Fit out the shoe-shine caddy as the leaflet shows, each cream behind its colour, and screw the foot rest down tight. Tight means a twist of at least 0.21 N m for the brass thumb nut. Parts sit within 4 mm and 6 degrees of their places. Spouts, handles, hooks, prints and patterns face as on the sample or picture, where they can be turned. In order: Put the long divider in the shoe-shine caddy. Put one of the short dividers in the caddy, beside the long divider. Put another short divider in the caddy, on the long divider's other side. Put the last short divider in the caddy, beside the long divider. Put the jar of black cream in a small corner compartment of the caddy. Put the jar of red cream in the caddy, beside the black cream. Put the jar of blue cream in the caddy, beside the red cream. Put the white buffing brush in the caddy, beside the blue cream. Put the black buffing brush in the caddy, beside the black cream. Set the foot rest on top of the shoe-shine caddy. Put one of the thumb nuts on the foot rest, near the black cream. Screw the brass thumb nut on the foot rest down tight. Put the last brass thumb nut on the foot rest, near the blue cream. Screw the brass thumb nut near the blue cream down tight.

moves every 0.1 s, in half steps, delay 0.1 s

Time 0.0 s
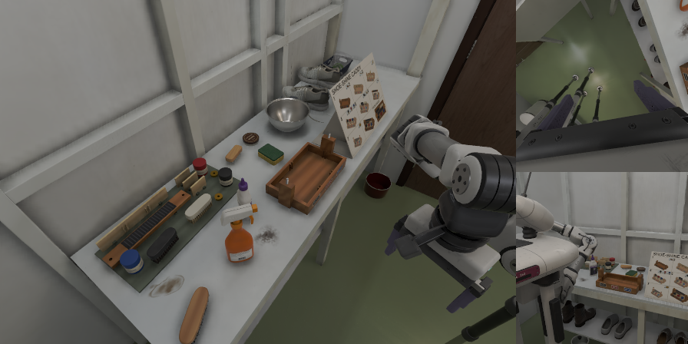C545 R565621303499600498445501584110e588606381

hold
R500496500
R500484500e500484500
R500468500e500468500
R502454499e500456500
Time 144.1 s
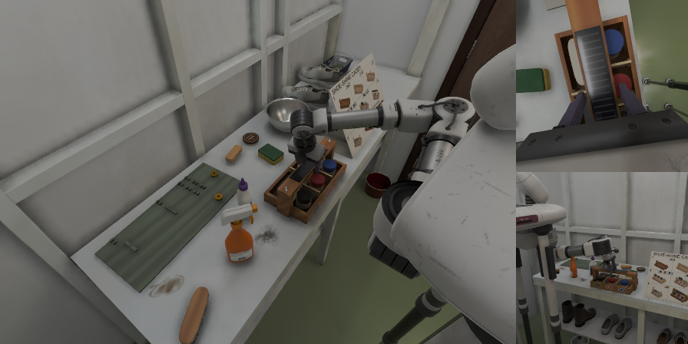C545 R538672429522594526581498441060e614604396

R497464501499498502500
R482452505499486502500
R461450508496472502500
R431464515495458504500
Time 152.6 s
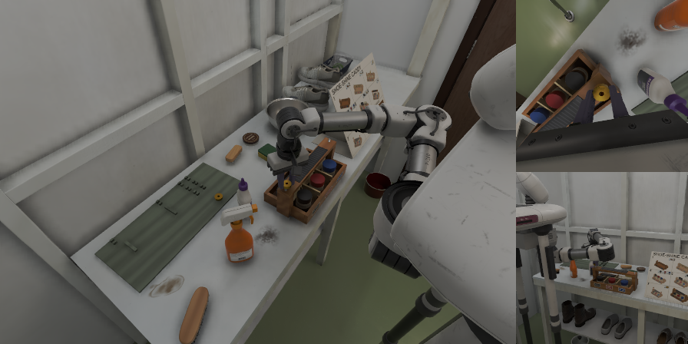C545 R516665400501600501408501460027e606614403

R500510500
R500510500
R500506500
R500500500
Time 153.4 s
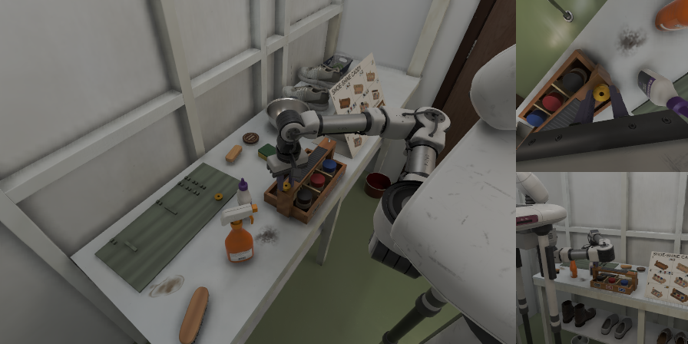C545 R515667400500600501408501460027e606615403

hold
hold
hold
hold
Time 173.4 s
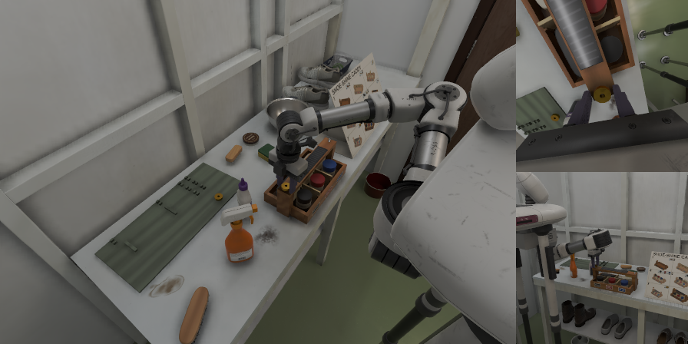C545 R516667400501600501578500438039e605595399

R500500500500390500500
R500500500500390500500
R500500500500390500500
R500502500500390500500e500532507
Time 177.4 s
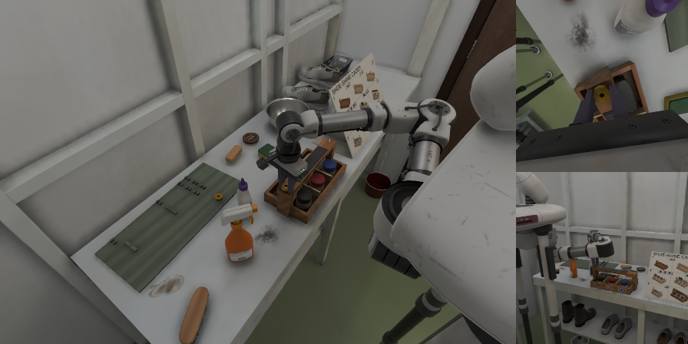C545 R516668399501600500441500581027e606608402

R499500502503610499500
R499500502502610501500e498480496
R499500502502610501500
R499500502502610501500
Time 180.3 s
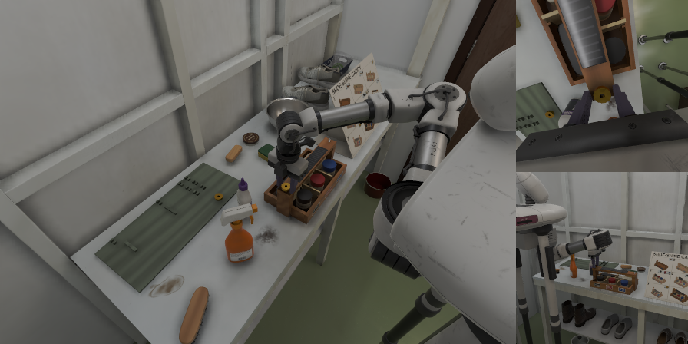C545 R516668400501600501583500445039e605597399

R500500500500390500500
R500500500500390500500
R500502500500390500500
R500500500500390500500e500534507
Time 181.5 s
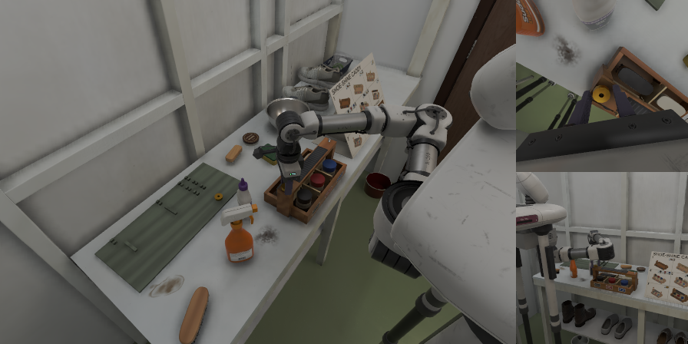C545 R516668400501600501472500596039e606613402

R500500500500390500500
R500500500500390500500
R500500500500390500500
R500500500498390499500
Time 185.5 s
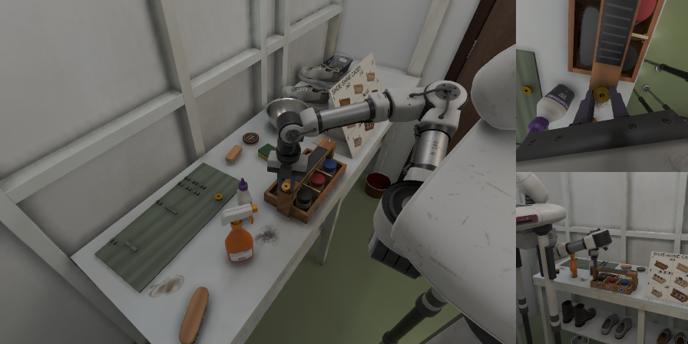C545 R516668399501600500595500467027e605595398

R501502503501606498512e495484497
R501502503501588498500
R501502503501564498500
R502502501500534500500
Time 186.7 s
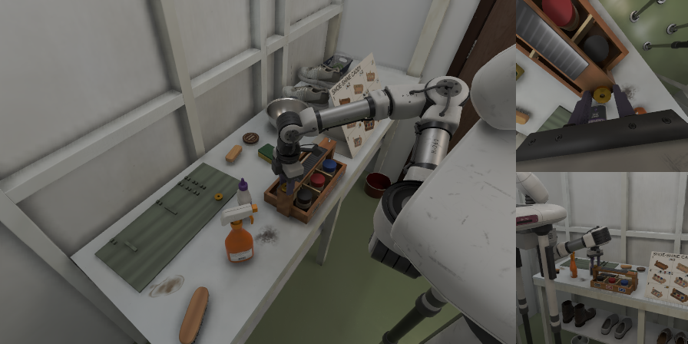C545 R516668400501600501540500409039e604591398

R500500500500406500500
R498500499500392500500e505536510
R500500500500390500500
R500500500500392500500
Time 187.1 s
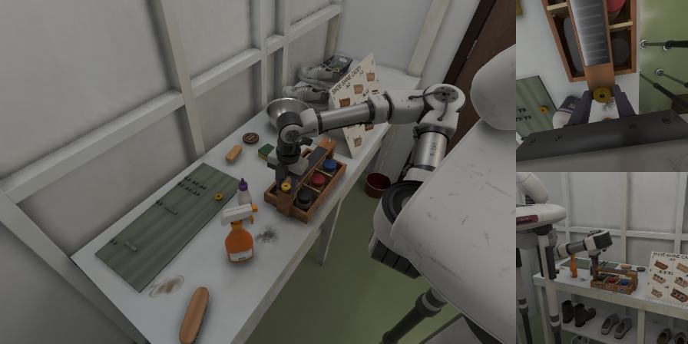C545 R516668400501600501589500455039e605597399

R500500500500392500500
R500500500501390498500
R500500500500390500500e500532507
R500500500500390500500
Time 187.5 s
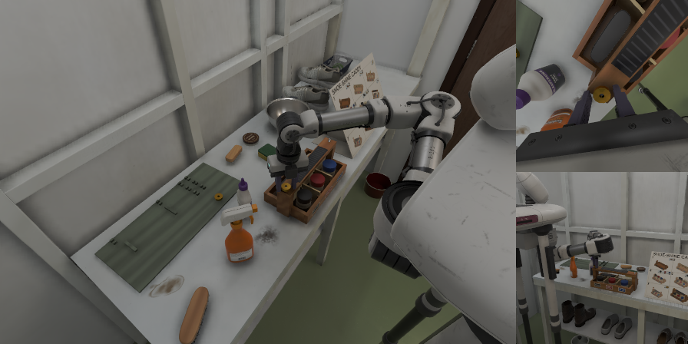C545 R516668400501600501594499533039e606603400

R499500502500390500500
R500500500500390500500
R500500500500390500500
R500500500501390498500
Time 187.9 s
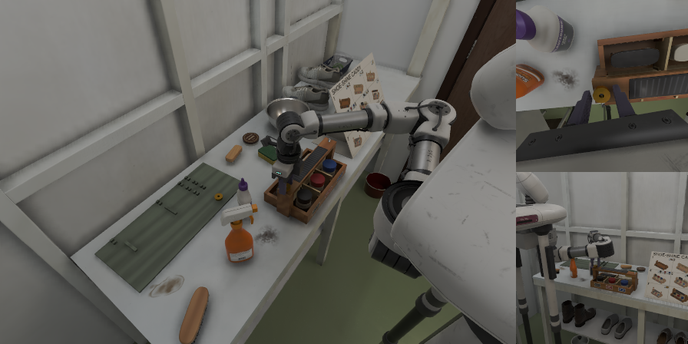C545 R516668400501600501541499591039e606608402

R500500500501390498500e497524505
R500500500498390499500
R500500500498390499500
R500500500500390500500
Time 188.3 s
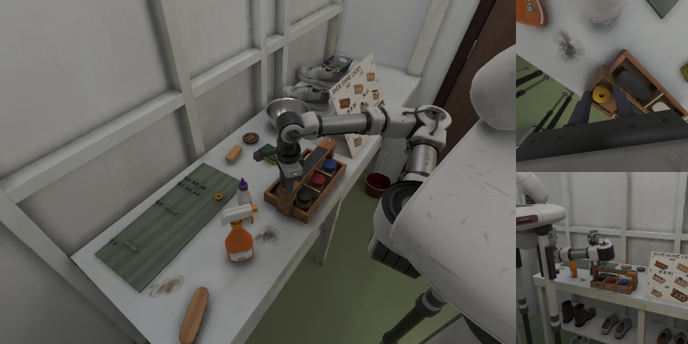C545 R516668400501600501471500596039e606613402

R500502500500390500500
R500500500500392500500
R500500500500392500500
R500500500500390500500
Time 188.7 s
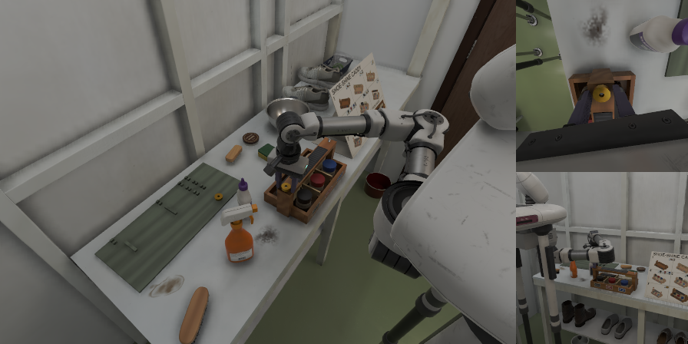C545 R516668400501600501407500536039e606617403

R500500500499390497500e492520505
R500500500499390497500
R500500500500390500500
R500500500500390500500
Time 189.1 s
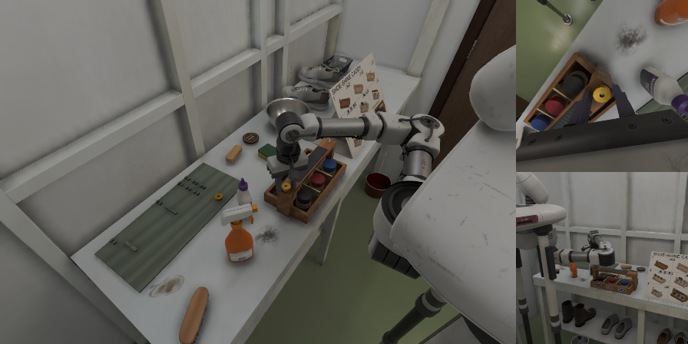C545 R516668400501600501410501457039e605621404

R500500500500394500461
R500500500500412500500
R500500500500436500500
R500500500500466500500
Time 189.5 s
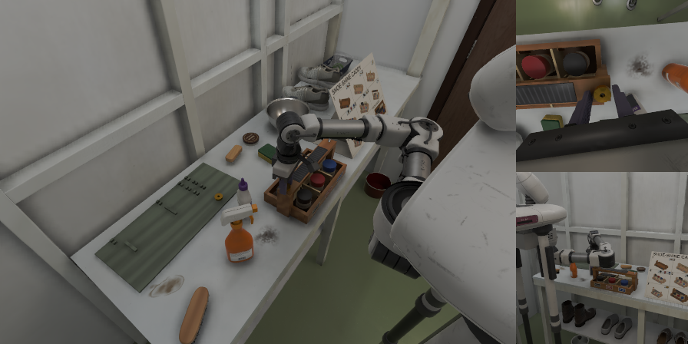C545 R516668400501600501459501409030e605623403

hold
hold
R502500501500516500500
R502500501500534500500
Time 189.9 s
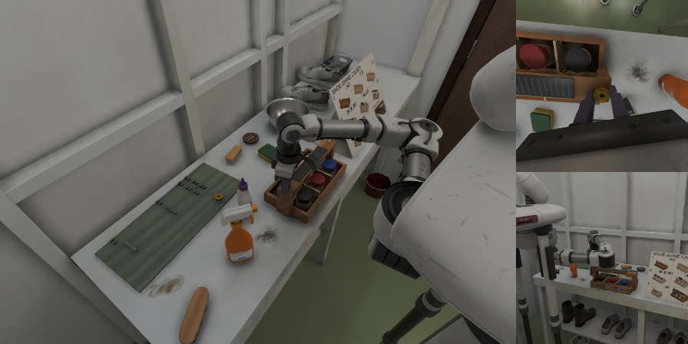C545 R516668399501600501468501405027e605624404

R502500501500566500500
R501500503500592500500
R501500503500606500500e503492499
R501500503500610500500
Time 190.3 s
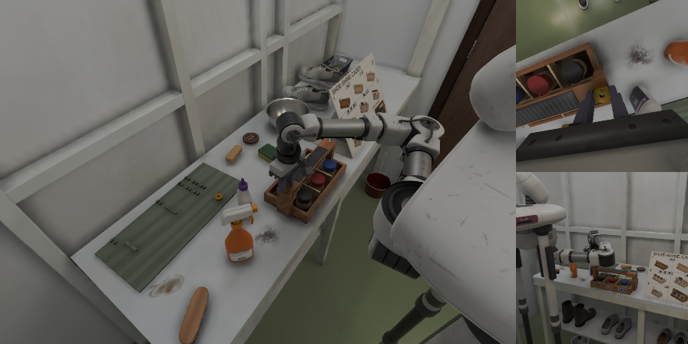C545 R516668399501600501425501434027e605622403

R502500501500610500500
R502500501500608500500
R501500503500608500500
R501500503500610500500
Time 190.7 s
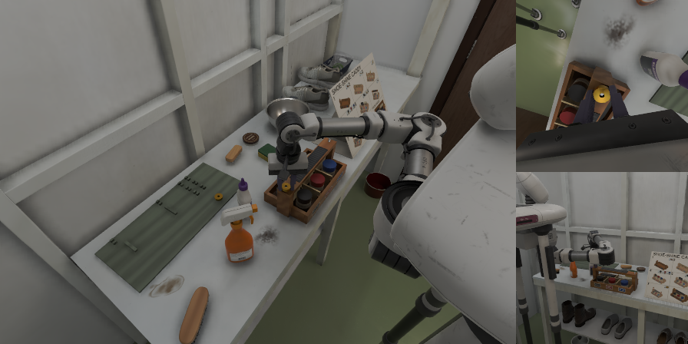C545 R516668399501600501400501507027e606619403

R501500503500610500500
R501500503502610501500
R501500503502610501500e499486497
R501500503502608501500
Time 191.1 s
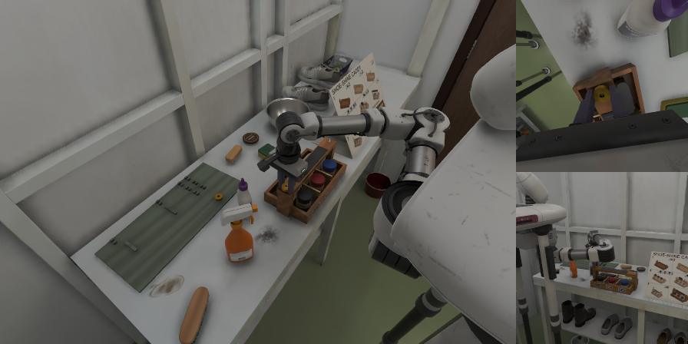C545 R516668399501600500435500576027e606615403

R501500503502608501500
R501500503502610501500
R501500503502610501500
R499500502503606499500
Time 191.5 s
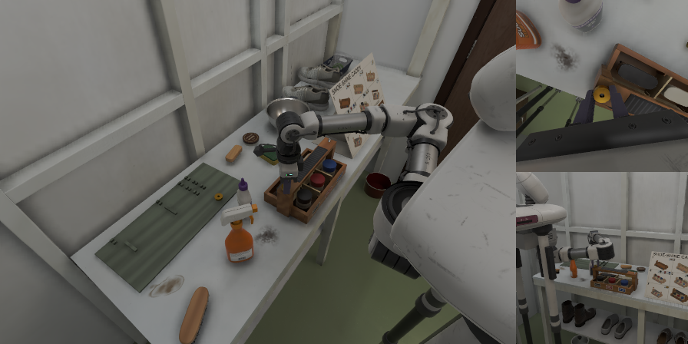C545 R516668399501600500508500600027e606612402

R499500502503586499500
R501500503502564501500e499490497
R501500503502554501500
R501500503503552499500
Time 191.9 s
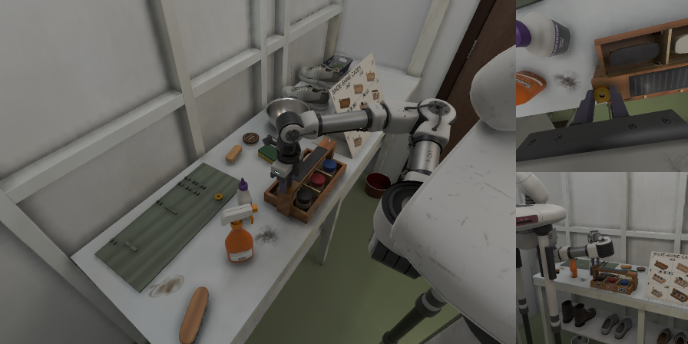C545 R516668399501600500561499579027e606608402

R501500503503552499500
R499500502503550499500
R501500503501550498500
R501500503500552500500
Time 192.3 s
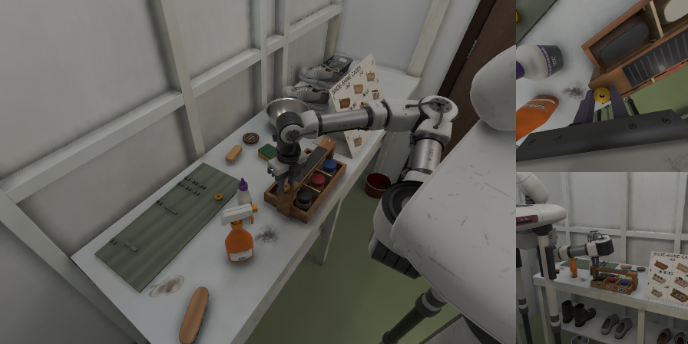C545 R516668399501600500586499552027e606606401

R501500503502552501500
R501500503503550499500e498492499
R500500500500494500500
hold
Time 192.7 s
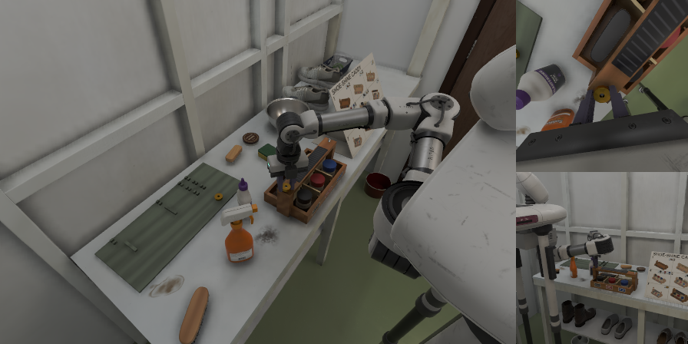C545 R516668399501600501597499523027e606604401

hold
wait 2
R500500500500504500500
R500500500500510500500
R500500500500514500500
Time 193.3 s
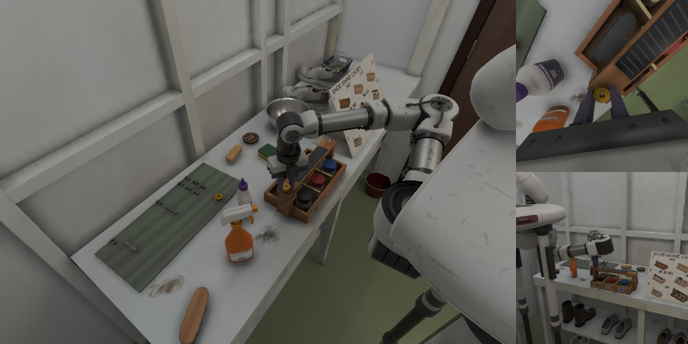C545 R516668400501600500595499532027e606605401

R500500500500512500500
R500500500500508500500
hold
hold
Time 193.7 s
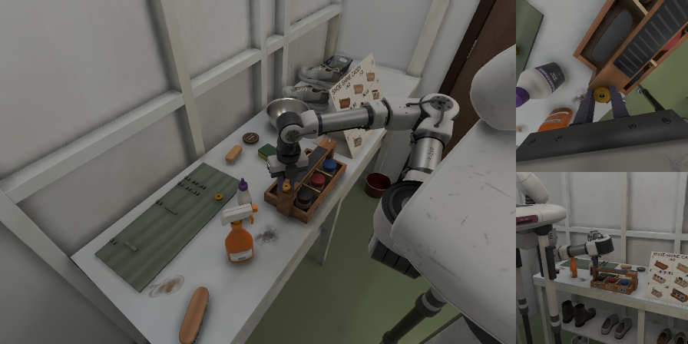C545 R516668400501600500597499526027e606604401

R500500500500502500515
hold
hold
hold
hold
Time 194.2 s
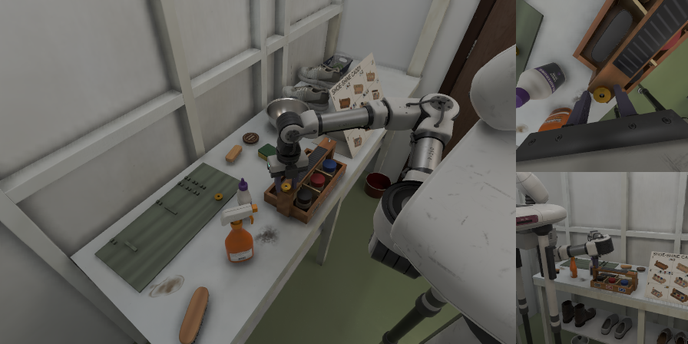C545 R516668400501600500597499526042e606604401

hold
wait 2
R500484500
R500462500500498500500
R496440502500490500500
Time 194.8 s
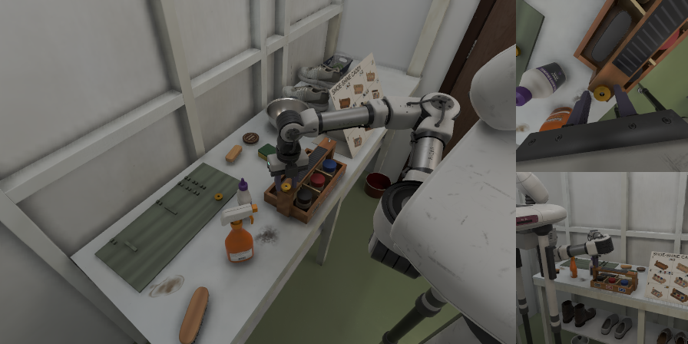C545 R516667399501600500597499525042e606604401

R490426505500482500500
R473418509500474500500
R452422512500468500504
R429442518500464500500
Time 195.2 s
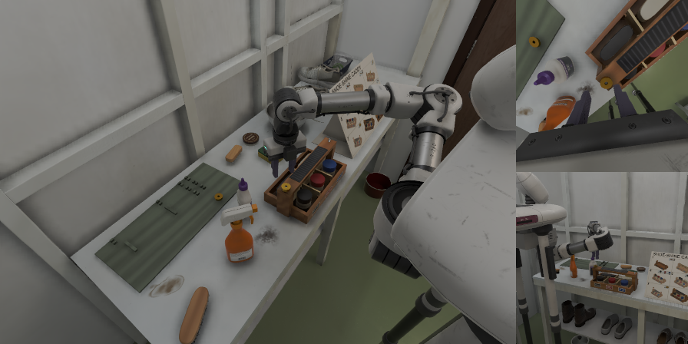C545 R511650401500600501592499540042e604598400

R411466524500462500500
R403490525500462500500
R401508524500460500500
R401522524500458500500
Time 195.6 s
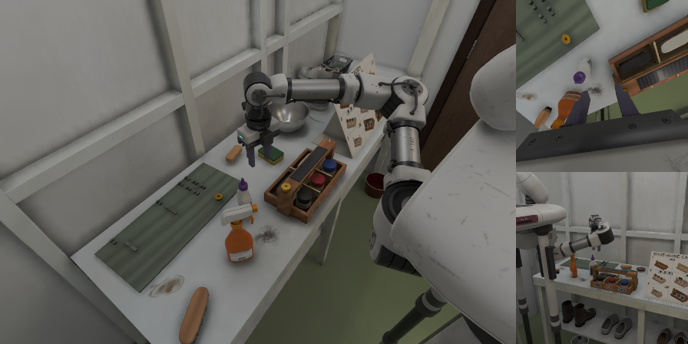C545 R492644405500600500577499564046e585595406

R404532524502458501500
R409546523502460501500
R417558522502460501500
R425572521501460503500
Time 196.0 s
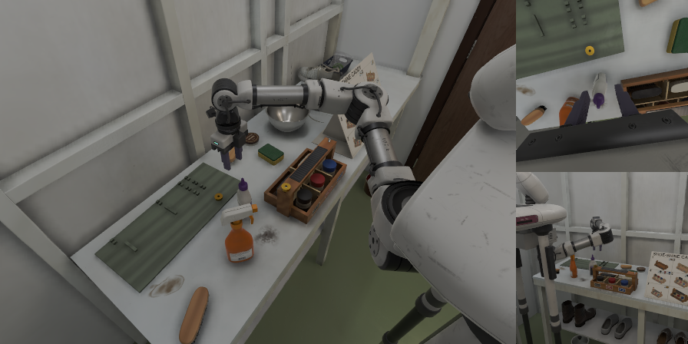C545 R472651410501600500554499584046e565600410

R434582517501460503500
R449590512502462501500
R464596508502466501500
R478592505502470501500
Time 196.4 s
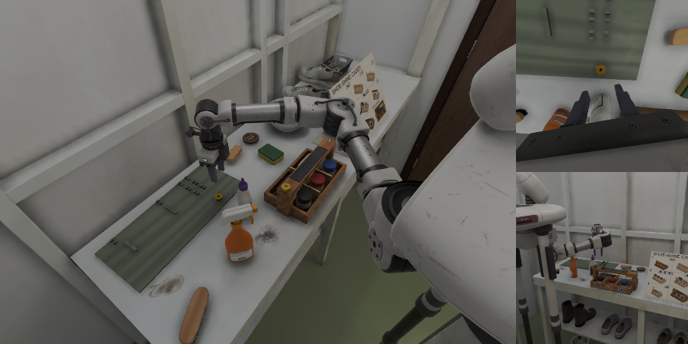C545 R460666413500600500531500595046e551610411

R489580502500476500500
R494558501499484502500
R497540501501490503500
R500526500502494501500
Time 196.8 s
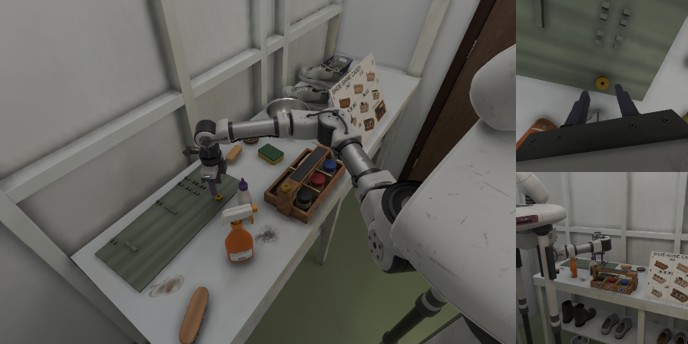C545 R457683414500600500512500599046e548619411

R500518500
hold
hold
hold
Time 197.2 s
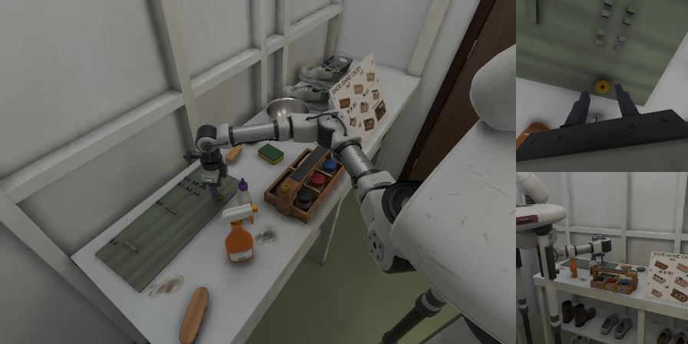C545 R457687414500600501510499599046e548621411

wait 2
R502512501
R503522499500502500500
R503530499
R503530499
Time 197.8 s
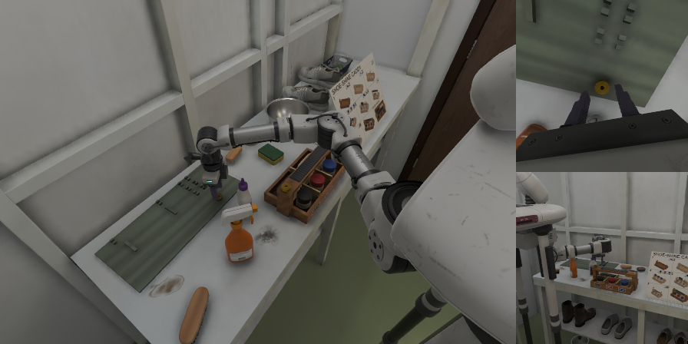C545 R457688414500600501510499599046e548622411

R502526501
R500522500
hold
hold
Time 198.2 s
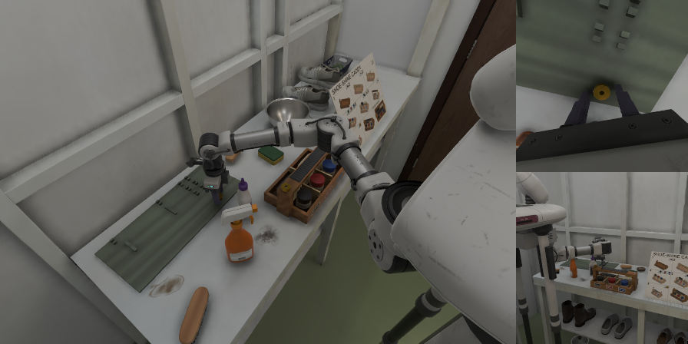C545 R457695414500600501511499599046e548625411

R500500500
R500500500500500500460
R500500500500500500460
R500500500500500500460
hold
R500500500500500500460
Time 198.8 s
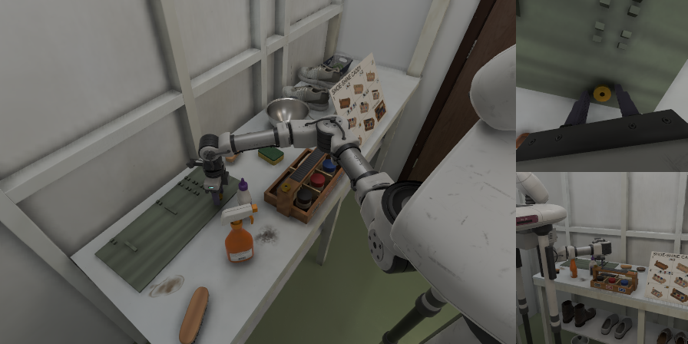C545 R457695414500600501511499599046e548625411

R500500500500500500471
hold
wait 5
R502484501
R502464501500496500500
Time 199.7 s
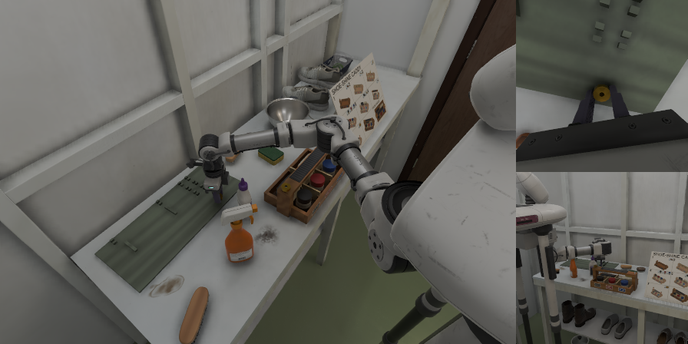C545 R457695414500600501511499599028e548625411

R505440503501486498500e509476501
R513424506499476497500
R527418513498468499500
R542418520500462500500
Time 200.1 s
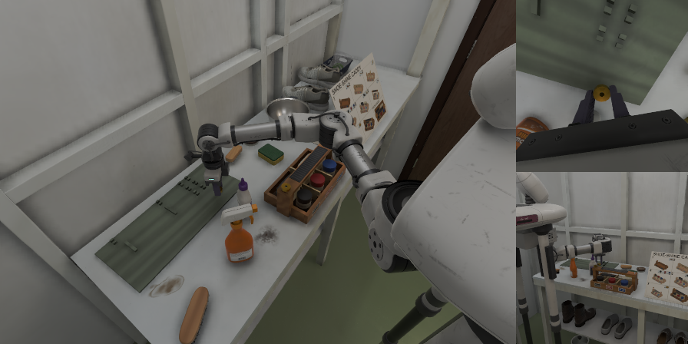C545 R459684415500600501501499600028e550620412

R558422528500458500500
R569432533500456500500
R578444534498454499500
R583452537498450499500
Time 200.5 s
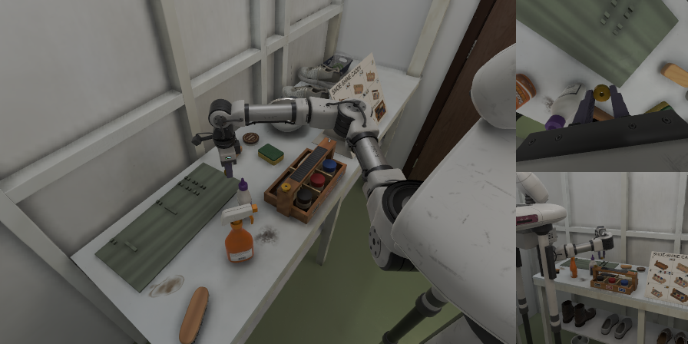C545 R470667420500600501471499596028e561612412

R588460540500448500500
R590466541501448498500
R593472541501448498500
R593478541498446499500
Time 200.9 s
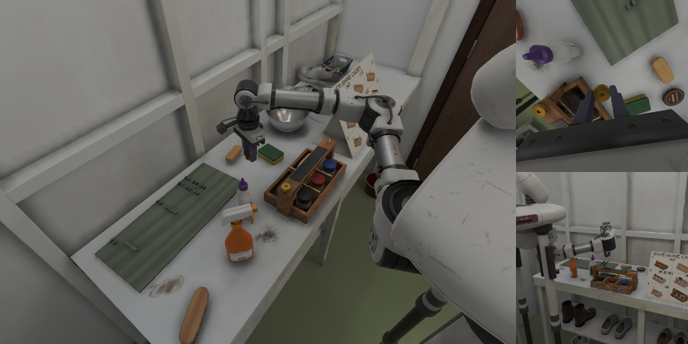C545 R489658428500600501438499579028e578609411

R594484542498446499500
R594486542500446500500
R596488543501446498500e566514478
R596490543501446498500
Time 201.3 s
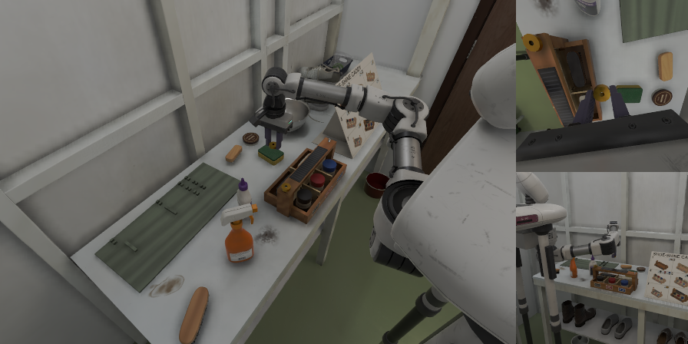C545 R509654437500600501412500548028e594609407

R594494542500448500500
R596496543500450500500e559480467
R596498543501450498500e551478469
R596498543499450497500e543494473
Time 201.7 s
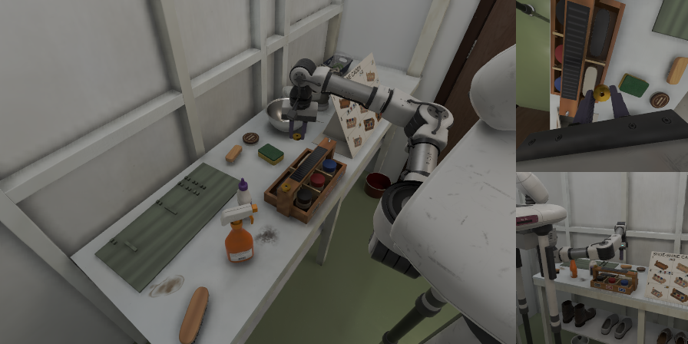C545 R530653447500600501401500512028e608610401

R594504542498454499500
R593508541500458500500
R582518536501462498500
R564528529501468498500
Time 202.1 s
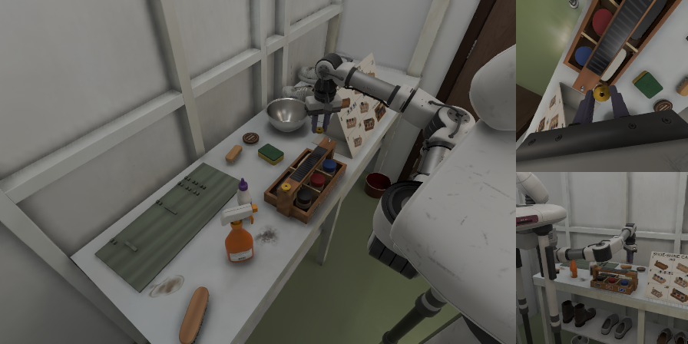C545 R550653456500600500403500478028e617611396

R539534518500478500500
R519532507500486500500
R506526502
R500516500
